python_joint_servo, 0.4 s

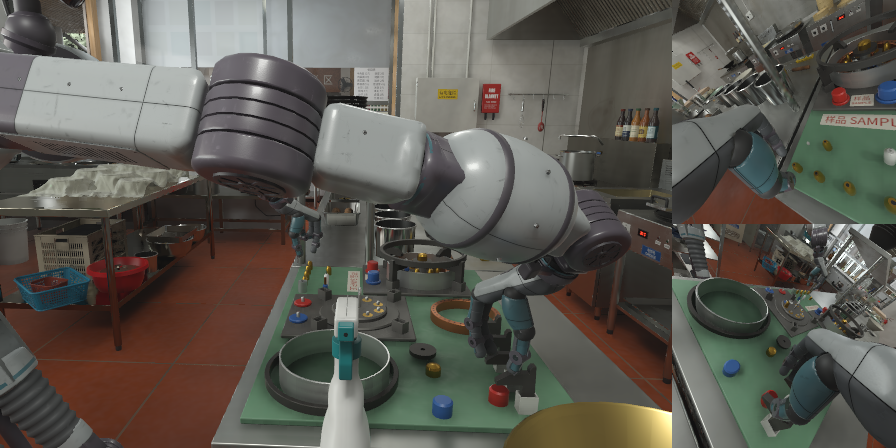R joints 109 25 -112 45 -38 76 76, 853 -186 97, 3 -3 -100, -37 93 -4, 43, tips 22 27 153, 30 91 155, 6 91 155. L joints 120 86 -126 122 31 -64 96, 561 521 76, 4 2 -100, -79 -61 -5, 17, tips 21 -32 153, 23 -84 155, 9 -54 93. Torso joints 482. Camera 530 -849 466, 8 97 -22, 100 -9 1
right.servo_j([1.909, 0.428, -1.962, 0.778, -0.670, 1.335, 1.325])
right.gripper.move(0.043)
right.move_thumb(0.022, 0.027, 0.153)
right.move_index(0.030, 0.091, 0.155)
right.move_middle(0.006, 0.091, 0.155)
left.servo_j([2.102, 1.500, -2.193, 2.135, 0.543, -1.118, 1.682])
left.gripper.move(0.017)
left.move_thumb(0.021, -0.032, 0.153)
left.move_index(0.023, -0.084, 0.155)
left.move_middle(0.009, -0.054, 0.093)
torso.move(0.482)

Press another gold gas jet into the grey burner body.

right.servo_j([1.846, 0.381, -1.937, 0.644, -0.634, 1.403, 1.244])
right.gripper.move(0.053)
right.move_thumb(0.018, 0.017, 0.155)
left.servo_j([2.060, 1.497, -2.170, 2.122, 0.523, -1.098, 1.686])
left.move_thumb(0.022, -0.032, 0.153)
left.move_middle(0.009, -0.055, 0.093)
torso.move(0.480)
